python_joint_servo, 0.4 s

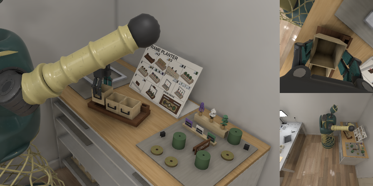R joints 127 32 53 130 -74 -60 -26, 530 -58 117, 0 0 -100, 94 35 0, 81. Torso joints 629. Base. Camera -157 -1192 915, 55 65 -53, 78 -62 4
arm.servo_j([2.213, 0.552, 0.922, 2.275, -1.296, -1.041, -0.458])
arm.gripper.move(0.081)
torso.move(0.629)
base.move(0.000, 0.000, 0.000)

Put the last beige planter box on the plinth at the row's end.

arm.servo_j([2.204, 0.552, 0.906, 2.276, -1.314, -1.029, -0.456])
arm.gripper.move(0.071)
